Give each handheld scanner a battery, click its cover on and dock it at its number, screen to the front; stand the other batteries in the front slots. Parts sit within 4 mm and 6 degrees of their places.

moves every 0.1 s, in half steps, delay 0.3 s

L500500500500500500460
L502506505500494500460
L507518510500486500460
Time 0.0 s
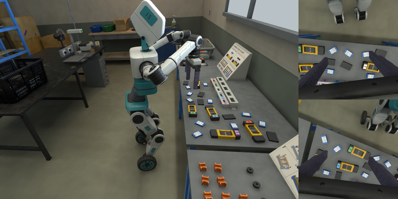C532 R561625489500600500487500599128e506589449 L565633576500600500488500599128e548582647

L514534520500472500460
L519548533500458500460
L524560542500444500500
L526570547500434500500
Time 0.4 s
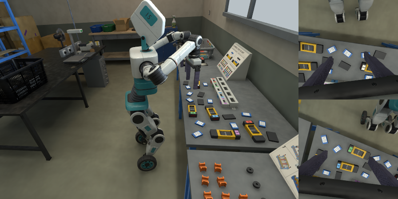C532 R561625489500600500487500599128e506589449 L566635577500600500481500598086e548582648

L529574548500430500500
L529574548500430500500
L529574548500428500500
L529572548500428500500
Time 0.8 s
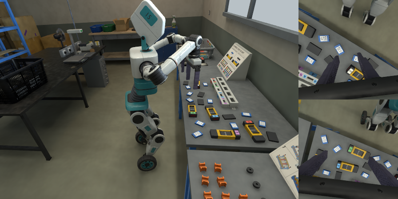C532 R561625489500600500487500599128e506589449 L572649587500600500440500580057e549587656

L529574548500430500500e495524533
L529578548500430500500
L525576546500436500500
L522570538500448500500
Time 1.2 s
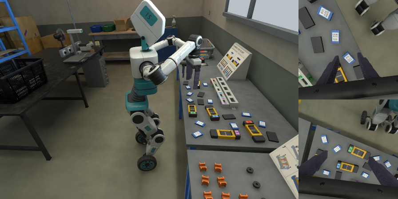C532 R561625489500600500487500599128e506589449 L578665597500600500407500538057e549594665

L517558527499464498500
L509544516499480498500
L502526505
hold
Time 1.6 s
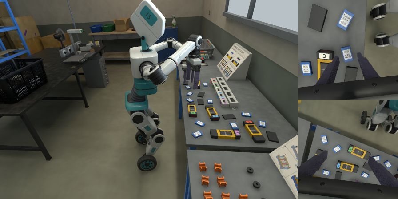C532 R561625489500600500487500599128e506589449 L583680605499600500400499498057e548601671

L500500500502500499500
L500500500
hold
L500510500
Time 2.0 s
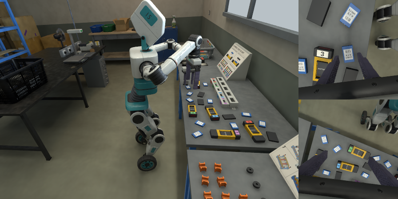C532 R561625489500600500487500599128e506589449 L584686607500600500401500489057e548604672

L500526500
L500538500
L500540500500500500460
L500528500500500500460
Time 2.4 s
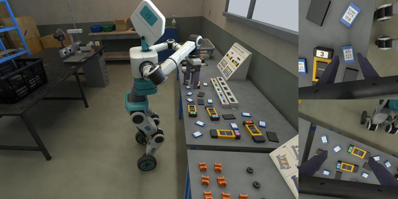C532 R561625489500600500487500599128e506589449 L584688607500600500401500489057e548604671

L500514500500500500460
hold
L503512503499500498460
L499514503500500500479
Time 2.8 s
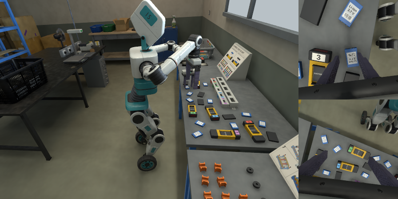C532 R561625489500600500487500599128e506589449 L584693607500600500401500489054e549608671

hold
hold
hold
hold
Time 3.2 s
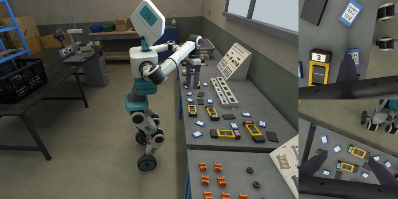C532 R561625489500600500487500599128e506589449 L584693607500600500401500489000e549608671

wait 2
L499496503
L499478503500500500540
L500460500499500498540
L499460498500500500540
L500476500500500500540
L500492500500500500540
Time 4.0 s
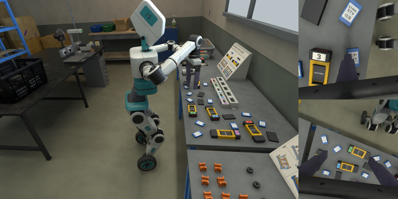C532 R562625489500600500487500599128e506589449 L584691608500600500401500489000e549607671

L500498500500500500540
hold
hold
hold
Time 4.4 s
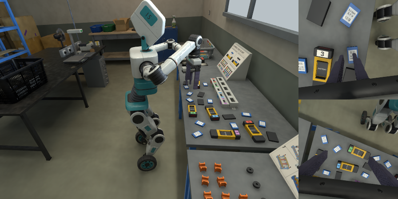C532 R561625489500600500487500599128e506589449 L584686607500600500401500489038e548604672

L492502502500502500500
L482502504500504500500
L480500505500504500500e493488510
L485500505500504500500e496492506
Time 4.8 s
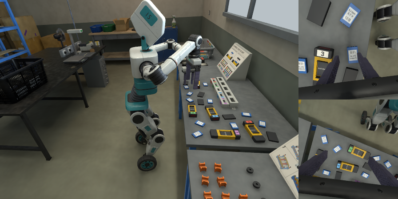C532 R561625489500600500487500599128e506589449 L584686607500600500401500489056e548604672

L490500502
hold
hold
hold
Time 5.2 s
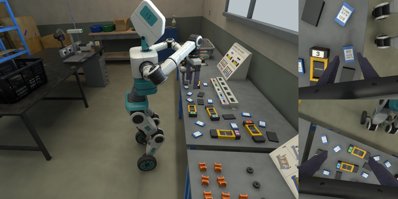C532 R561625489500600500487500599128e506589449 L581686608500600500400500492056e547603674

L500518500
L500534500
L501540502500502500500
L500536500500502500460
L500524500500500500460
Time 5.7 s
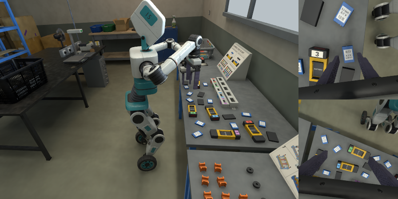C532 R561625489500600500487500599128e506589449 L580687608500600500400500492056e547604674

L500510500500500500460
hold
hold
L500500500500500500462
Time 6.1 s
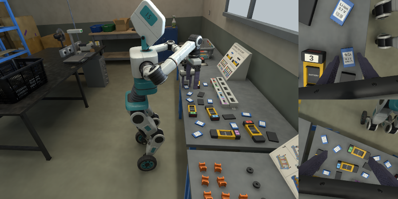C532 R561625489500600500487500599128e506589449 L580695608500600500400500493056e548607673

hold
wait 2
L500480500
L503460503
L522444510500506500500
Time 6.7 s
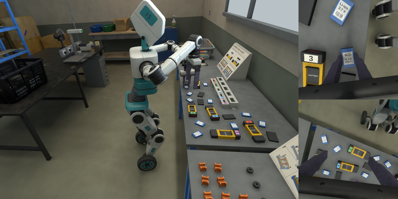C532 R561625489500600500487500599128e506589449 L580695608500600500400500493037e548608673

L547438520500514500500
L574448532500522500500
L593468541500528500500
L596488542500530500500
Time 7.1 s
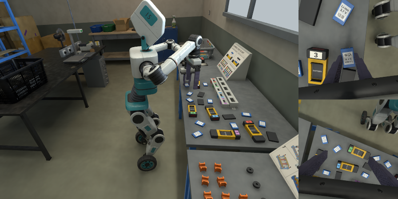C532 R561625489500600500487500599128e506589449 L582688609500600500400500495037e547604674

L587502537501528497500
L557518524501518497500
L527528512501508497500
L511522504
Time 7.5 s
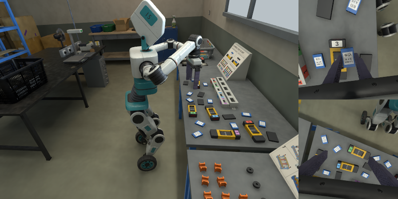C532 R561625489500600500487500599128e506589449 L600680617499600499401499514037e549604670

hold
hold
hold
L500512500
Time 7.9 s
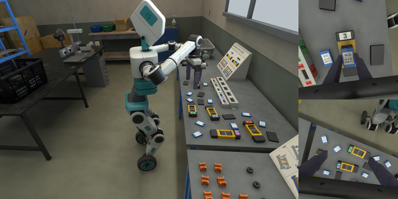C532 R561625489500600500487500599128e506589449 L608684620500600500403500523037e550607667

L499524498
L499530498
L500528500500502500500
L500518500
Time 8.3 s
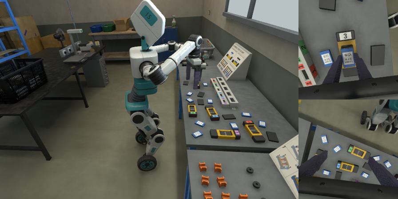C532 R561625489500600500487500599128e506589449 L609685620500600500403500523037e550608667

L500506500500500500500
hold
hold
L500502500500500500514
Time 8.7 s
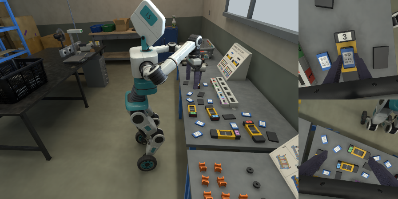C532 R561625489500600500487500599128e506589449 L608690620500600500403500523037e551611666

hold
hold
hold
hold
hold
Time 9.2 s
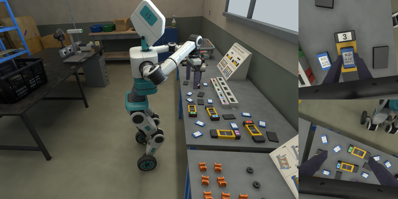C532 R561625489500600500487500599128e506589449 L609690620500600500403500523049e551611666

L500486500
L496470502
L480454509
L456452520500502500517e479464545
L432470533500504500500e466470566
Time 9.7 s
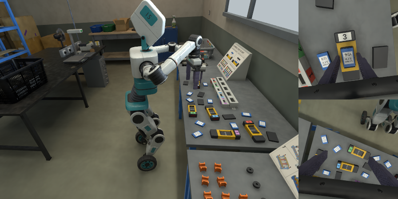C532 R561625489500600500487500599128e506589449 L608688620500600500403500523051e551610666

L413494542499504503500e456482577
L413512542499504503500
L426520536501504502500
L451526522501504502500
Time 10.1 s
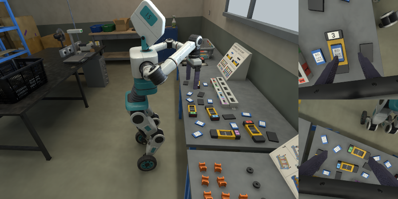C532 R561625489500600500487500599128e506589449 L600681624501600500403501525061e546604676

L476528511
L491520504
hold
hold
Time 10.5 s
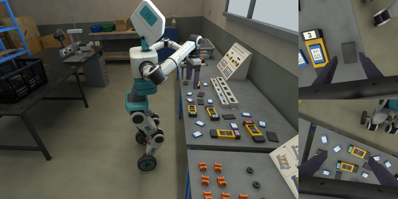C532 R561625489500600500487500599128e506589449 L584684632501600500404501528068e537604689

hold
L500516500
L500534500
L500540500
L500536500500500500460
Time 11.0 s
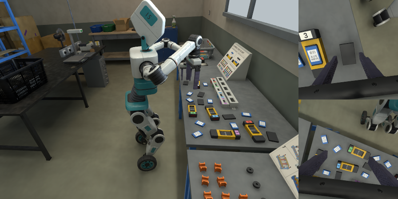C532 R561625489500600500487500599128e506589449 L583687632500600500404500528068e537605690

L500522500500500500460
L500510500500500500460
L502502499499500498460
L500500500500500500490
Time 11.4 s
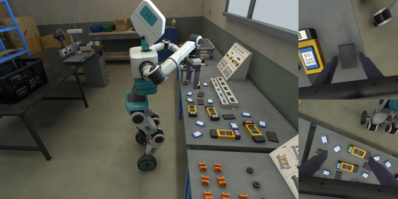C532 R561625489500600500487500599128e506589449 L583694632500600500404500528068e538608689

L500500500500500500490
L500500500500500500490
hold
hold
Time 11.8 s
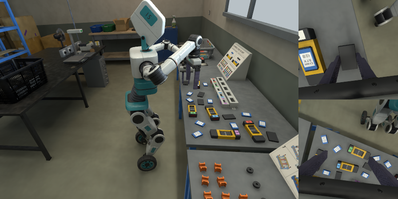C532 R561625489500600500487500599128e506589449 L583695632500600500404500528048e538609689

hold
L500484500
L504464498
L518444492
L536438483500498500500
L565446468500496500500
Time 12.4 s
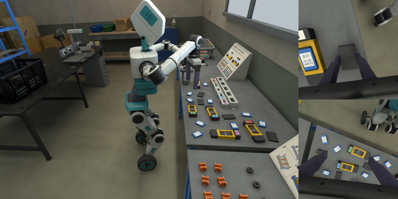C532 R561625489500600500487500599128e506589449 L583695632500600500404500528048e538609689

L585464459500494500500
L590484457500494500500
L579500462
L553516476501498497500
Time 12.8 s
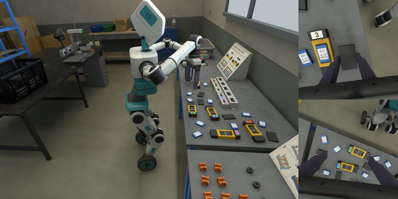C532 R561625489500600500487500599128e506589449 L591682629500600500403500526048e542604684

L526526490
L508520498
L503508501
hold
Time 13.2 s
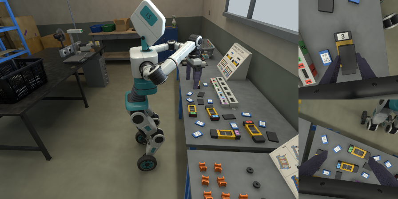C532 R561625489500600500487500599128e506589449 L607680621498600500403499523048e550606667

hold
L500510500
L498520501
L498524501
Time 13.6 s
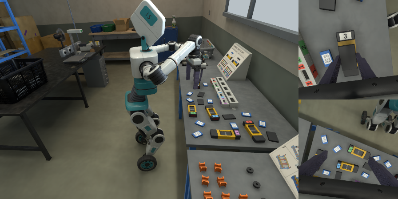C532 R561625489500600500487500599128e506589449 L609684620500600500403500523048e550608667

L500522500
L500520500
L500518500
L501520502
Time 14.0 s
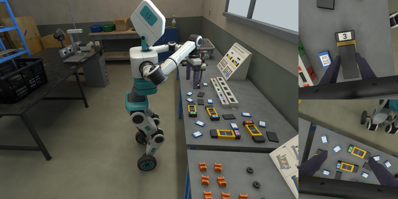C532 R561625489500600500487500599128e506589449 L608687620500600500403500523048e550609667

L501524502
L501526502
hold
hold
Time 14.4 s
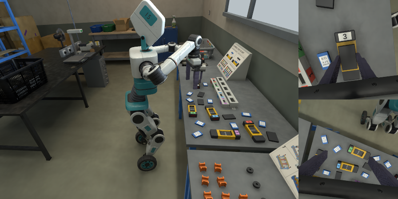C532 R561625489500600500487500599128e506589449 L608689620500600500403500523048e551610666

L501514502
L501504502500500500529e497492503
L501502502
hold
hold
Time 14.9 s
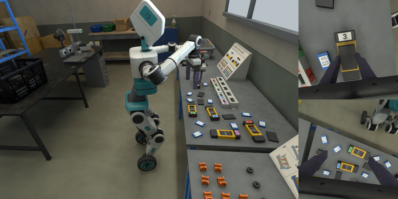C532 R561625489500600500487500599128e506589449 L608689620500600500403500523048e551611666

hold
hold
hold
hold
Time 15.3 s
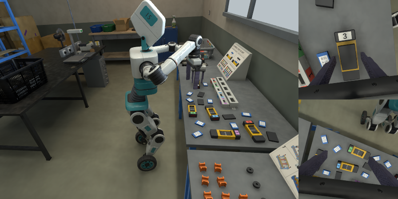C532 R561625489500600500487500599128e506589449 L609690620500600500403500523077e551610666

L499510498
L499522498
L499526498
L500522500499500498460
L500516500499500498460
L500508500500500500460
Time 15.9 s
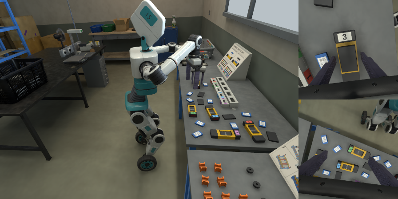C532 R561625489500600500487500599128e506589449 L608692620500600500403500523077e551611666

hold
L500500500500500500460
L500500500500500500490
L500500500500500500490
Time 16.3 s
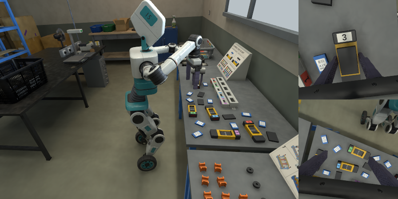C532 R561625489500600500487500599128e506589449 L608695620500600500403500523058e551613666

L500500500500500500490
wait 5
R499502498
R498506496500502500500
R497510493502502499500e494508496
R496514491503504501500e489510494
R496518491504504500500e490520492
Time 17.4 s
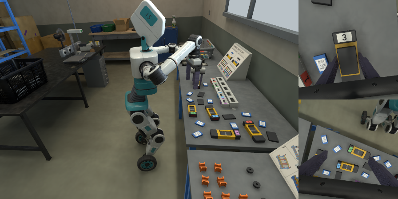C532 R561625489500600500487500599128e506589449 L608695620500600500403500523058e551613666

R496522491504504500500e490524492
R496526491504502500500e490526492
R497530493505502502500e490526492
R497534497507502501500e495530494
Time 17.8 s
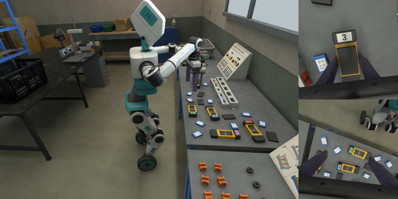C532 R561628488500600502490498599128e504592448 L608695620500600500403500523058e551613666

R496536502507500501500e497538493
R499540507507498501500e502538495
R502540514507496501500e506540495
R504540523505492502500e514540498
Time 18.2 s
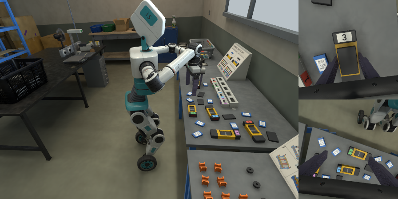C532 R560633486499600506492494599128e502599446 L608695620500600500403500523058e551612666

R504540529505490502500e522536501
R507540534505488502500e521540503
R508534538504486500500
R508530542502484499500e541542508
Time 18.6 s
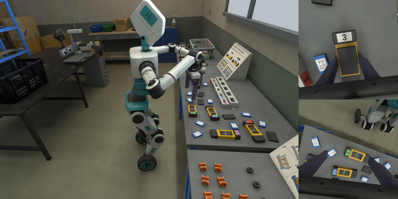C532 R560642489499599511489489599128e504607445 L608695620500600500403500523058e551613666

R510528546499482498500
R509522544499482498500e533508509
R509520544499482498500e527482505
R507514539496482495500e528480509
